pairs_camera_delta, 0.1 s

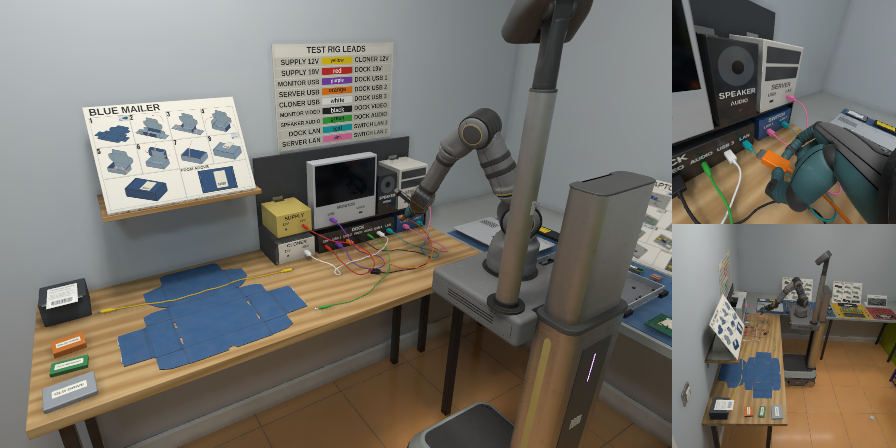R 250 -16 1580, -45 61 65, 62 -31 72, 5, tips 16 26 91, 15 50 92, 5 38 53. Base. Camera 753, -1 -92 -40

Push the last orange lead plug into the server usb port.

position x=+39 y=-23 z=+52 rotation rx=+0.6 ry=+7.4 rz=+3.1 grip=-5 thumb thumb_x=+1 thumb_y=+12 thumb_z=-6 index index_x=+3 index_y=-12 index_z=-7 middle middle_x=+0 middle_y=+0 middle_z=+0
